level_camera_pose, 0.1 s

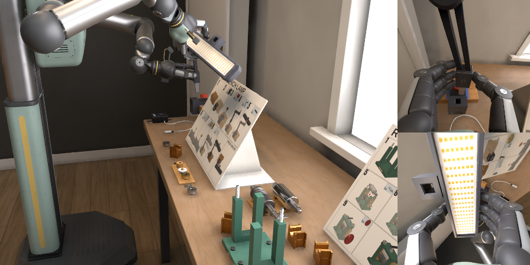R -4 168 1292, 42 58 70, -68 71 -17, 56, tips 0 -38 145, 23 36 146, 0 36 146, -23 36 146. L -24 339 1637, 96 21 17, 18 -3 -98, 26, tips 0 22 144, 23 -21 145, 0 -21 146, -23 -22 146. Base. Camera 557, 0 35 94, 100 0 0
R499542573542558570432571483056t500500500i500500500m500500500r500500500 L494585659596521517518497402026t500500500i500500500m500500500r500500500 B500500500

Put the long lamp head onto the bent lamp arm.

R499542573542558570432571482041t500529492i500484497m500483497r500483497 L493588659595521522522501402011t500474489i500514496m500515495r500516495
